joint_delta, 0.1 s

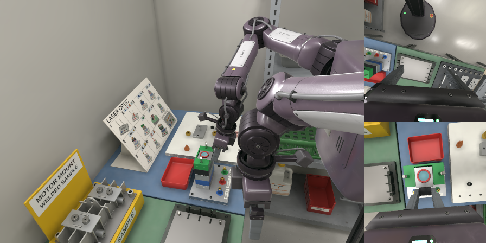R joints 101 56 -118 127 -68 -21 -11, 407 -220 145, 25 -5 -97, -18 -98 0, 31. L joints 151 34 -129 139 -54 32 -172, 323 131 303, 0 0 -100, 0 100 0, 110. Torso joints 827. Base. Camera 387 491 782, 15 -82 -56, -99 -12 -9

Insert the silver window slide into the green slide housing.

R474505518495498486491469 B500500500
